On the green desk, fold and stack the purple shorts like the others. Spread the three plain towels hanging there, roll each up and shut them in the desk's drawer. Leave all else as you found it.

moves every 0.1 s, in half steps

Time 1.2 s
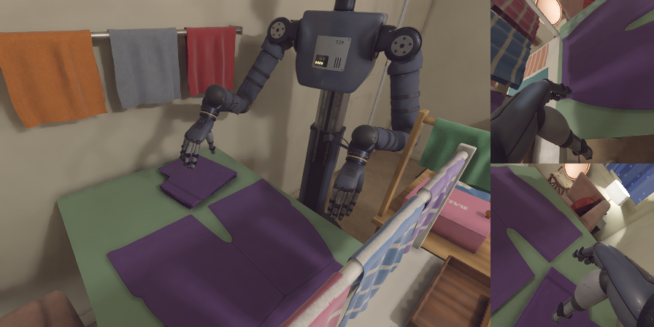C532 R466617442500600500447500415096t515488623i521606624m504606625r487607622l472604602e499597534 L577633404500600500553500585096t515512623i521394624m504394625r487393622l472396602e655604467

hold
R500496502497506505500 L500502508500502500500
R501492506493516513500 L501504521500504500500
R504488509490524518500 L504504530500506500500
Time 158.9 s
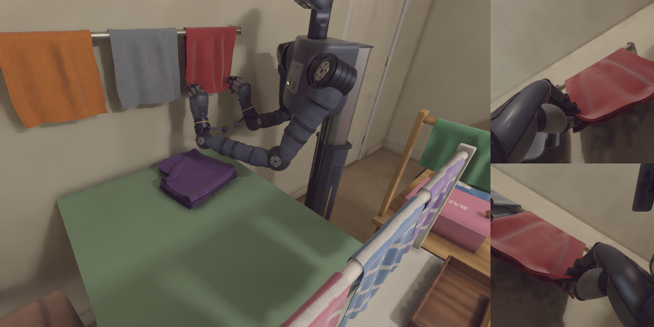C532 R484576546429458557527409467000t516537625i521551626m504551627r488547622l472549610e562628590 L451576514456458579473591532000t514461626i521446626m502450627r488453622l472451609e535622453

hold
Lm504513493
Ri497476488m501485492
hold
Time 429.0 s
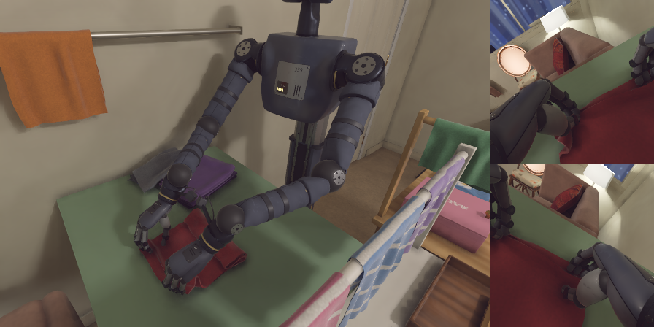C532 R438658381504598480424490436028t515527624i521570625m504572626r488570621l472573610e466608486 L460654351474596505576517563000t516457623i521446625m504442626r487449622l472447609e562604399

R505502503497500503500t501510498i499495499m500497499
R505502505t502520494i499489497m500495498
R505502503497500503500t502526491i499486497m500493498
R504500501i500489497m500494498r500498500l500498500
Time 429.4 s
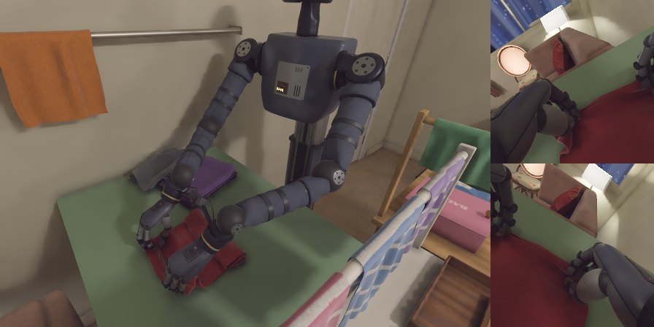C532 R439658382501598479424487437004t517544619i520561623m504566624r488566621l473568610e467609488 L460654351474596505576517563000t516457623i521446625m504442626r487449622l472447609e562604399

R503500503497500503500m500495499r500497500l500497500
R503498503497500503500t501510496i500491497m500495499r500496500l500496500
R504498501497500503500t501511495i500490497
Rm500495499r500498500l500498500
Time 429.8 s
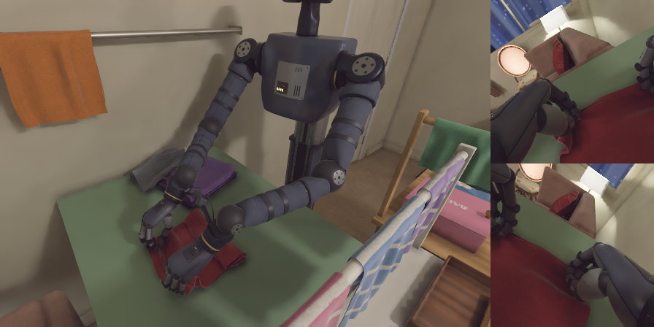C532 R440658382499597477424484437001t517547619i521561624m504564624r488562621l473564610e467610489 L460654351474596505576517563000t516457623i521446625m504442626r487449622l472447609e562604399

Rt501512495i499489497r500498500l500498500
Ri499488497m500495499
R500500502r500498500l500498500
Rt501514494i500487496m500494499r500498500
Rm500494498r500498500l500498500
Rt501515493i500487495m501493498r500498500
Ri499486495l500498500
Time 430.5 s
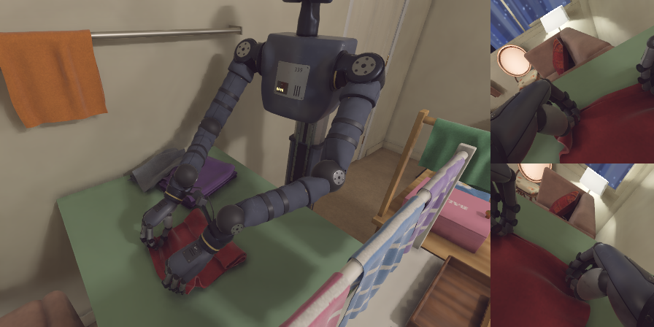C532 R440658382499597477424484437000t517546620i521561625m504562625r488558621l473560610e467610490 L460654351474596505576517563000t516457623i521446625m504442626r487449622l472447609e562604399

Rt501515493
Rm500493497r500499500
Rt501516492
Ri500485495l500499500
R498502500
Rm500492497r500499500
Rt501517492
hold
Rr500499500
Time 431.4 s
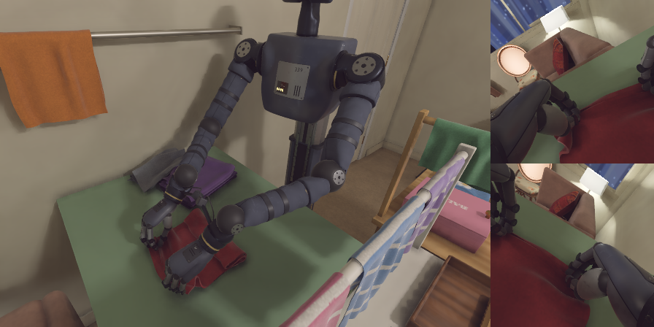C532 R439658382499597476424484437000t517546621i521560625m504562625r488556622l472558610e467610489 L460654351474596505576517563000t516457623i521446625m504442626r487449622l472447609e562604399

R502500500i499485494m501492497l500499500 L502498502
R509490506498500502500 L512488509500500502500
R515478514495500503500 L523478517497500503500
R521470517495500505500 L528472523497500503500
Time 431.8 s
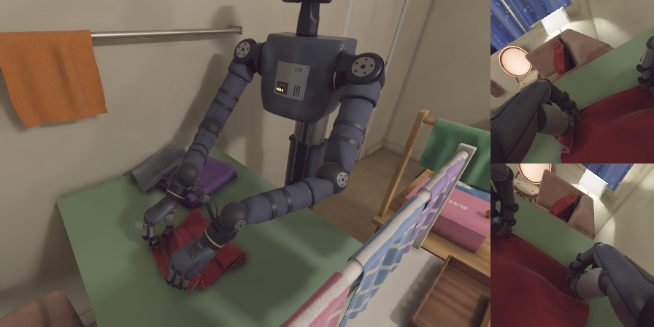C532 R441656383498597475424482437000t517546621i520560625m504562625r488556622l472557610e467612492 L462652353473596504575519563000t516457623i521446625m504442626r487449622l472447609e567607400

R523470517497500505500t501518492 L527470525497500503500
R523472517 L528472523t500495499i500503499m501504499
R522472519i500484494r500499500 L528472523t500493497i500504498m501504498
R524474522m500491496 L529470525t500491497i500505498
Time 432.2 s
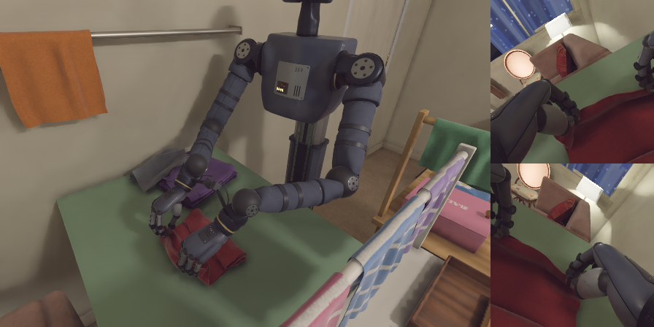C532 R446649387495596473425479438000t517547621i520560626m504562626r488555622l472557610e468614497 L468645358471596502575521563000t517457623i521447625m504442626r487449622l472447609e575611401

R526474520t501518491e496504518 L531470528t500489496i500505498m500505497r500501500
R528474523l500499500 L533470528t500491497i500504499m500505498
R528476523 L535472528t500490496i499505498m500506498
R528478523 L534474530t500488495i499507497
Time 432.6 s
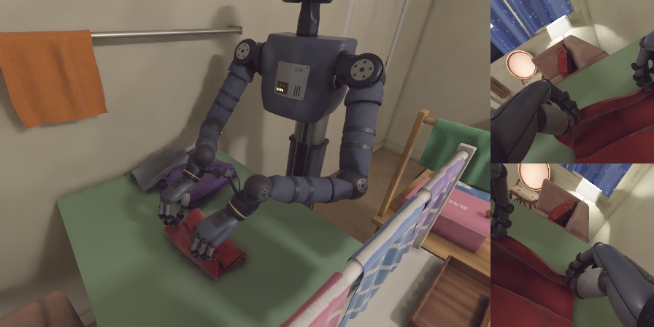C532 R452643392495596473425479438000t517547622i521560626m504562625r488555622l472556610e468615501 L476638364471596502575521563000t516456623i521447625m504441626r487449622l472447609e583613403

R528480523 L536476531m501507497l500501500e539504501
R529480525 L538478531
R529482525 L536480531
R517492514 L522488519t500490496i500505498m500506498
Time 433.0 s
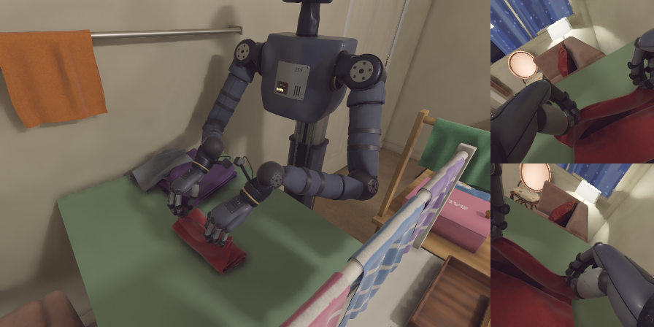C532 R459639398495596473425479438000t517547622i521560626m504562625r488555622l472556609e469617505 L484633371471596502575521563000t516456623i521448624m504442626r487449622l472448609e592615404

R505498503 Lt500492497i500504499m500505498
Lt500493498i500503499
Lt500496499i500502499m500504498
hold
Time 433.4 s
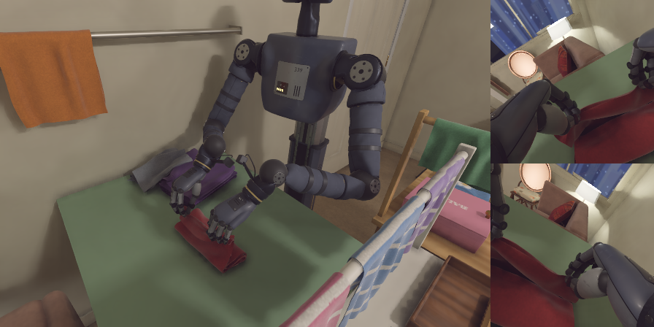C532 R459639398495596473425479437000t517547622i521560626m504562625r488555622l472556609e470617505 L485633372471596503575521563000t516457623i521447625m504442626r487449622l472448609e593615404

hold
Li499503499
hold
hold
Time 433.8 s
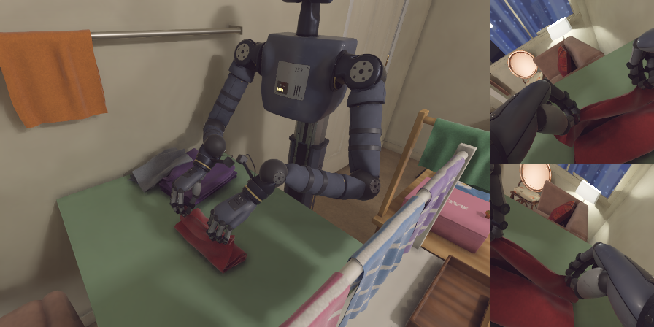C532 R459639398495596473425479437000t517547622i521560626m504562625r488555622l472556609e470617505 L485633372471596503575521563000t516457623i521446625m503442626r487449622l472448609e592615404

R513500513503500497500 L512502511503500497500
R529500525506500491500 L526506522508500494500
R534502530508500492500 L531512526508500492500
R533504528508500492500e504504509 L530514523509500490500
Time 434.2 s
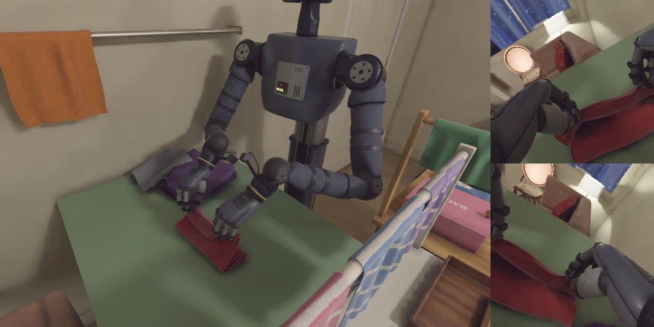C532 R464639403500597477424485437000t517546622i521560626m504562625r488555622l472556609e471618507 L489634376475597507576515563000t516457624i521446625m503442626r487449622l472448609e595615405

R530508523509500490500e502502509 L526518520509500490500
R528510523509500490500 L524520520509500490500
R528512523509500490500 L524522520509500490500
R526514520508500492500 L522524519506500491500
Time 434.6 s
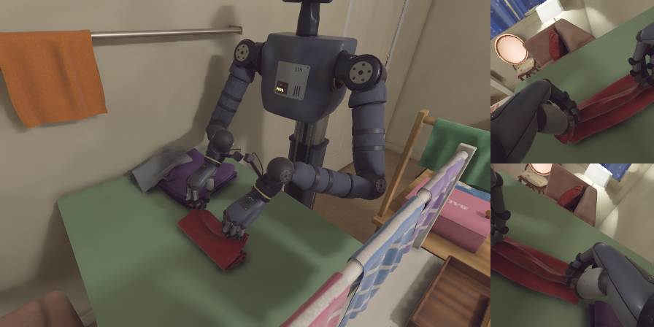C532 R471641408507598483423495436000t517546622i521560626m504562625r488555622l472556609e473619509 L495639380483598513576505564000t516457624i521446625m503442626r487449622l472448609e598616406

R524520520508498492500i499484494 L520530519506500491500
R523526517509498490500 L521534517509500490500
R517530516509500490500 L519536515509500490500
R517530514508500492500 L515536514508500492500
